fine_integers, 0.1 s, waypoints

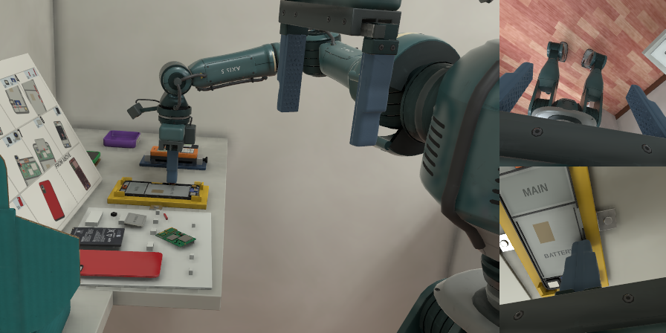R 273 -620 35, 0 0 -100, -42 -91 0, 0. L 353 8 322, 0 0 -100, 0 -100 0, 110. Camera 626 395 421, -44 -84 -31, -89 44 8
27324,-62017,3523,30687,-6698,0,0,35252,759,32222,31406,15,-4,11000

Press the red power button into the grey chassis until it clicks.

27359,-61997,2773,30663,-6615,10,44,35252,738,32221,31406,72,-4,11000
